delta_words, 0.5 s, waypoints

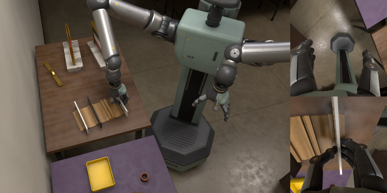R -81 1141 873, 12 99 6, 86 -13 48, 0, tips 0 -10 144, 23 8 146, 0 7 146, -23 7 146. L 341 914 671, 0 100 0, -93 0 36, 126, tips 0 76 145, 23 -74 147, 0 -74 147, -23 -74 147. Base. Camera 1195, 4 78 63, 100 -5 0

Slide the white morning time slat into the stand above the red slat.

R left 20 up 50 away 20 cw 18t500535475i500479489m500481490r500480490 L down 1 tipaway 0 B500499500
